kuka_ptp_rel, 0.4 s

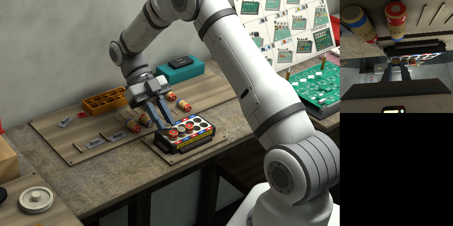R joints 23 52 87 -2 96 -1, 453 -175 57, -76 29 -58, -36 -93 0, 21. Torso joints 463. Camera -92 792 848, 40 -72 -56, -86 -51 5

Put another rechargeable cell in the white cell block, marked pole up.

PTP_REL {A1 -0.10, A2 0.63, A3 -0.22, A4 -0.20, A5 -0.23, A6 0.43}
GRIP(36.2)
